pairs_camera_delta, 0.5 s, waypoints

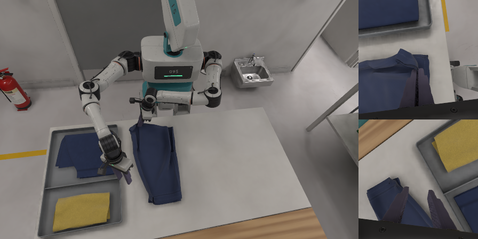R -253 274 1009, 5 70 71, -88 -30 36, 44. L -232 26 1279, -36 56 74, -21 -83 53, 3. Base. Camera 1194, 11 -55 -83

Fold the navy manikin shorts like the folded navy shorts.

R: position x=+0 y=+0 z=+0 | L: position x=-2 y=+2 z=+8 rotation rx=-0.3 ry=-0.4 rz=+0.2 grip=-3 | base forward=+0 left=+0 turn_left=+0.0
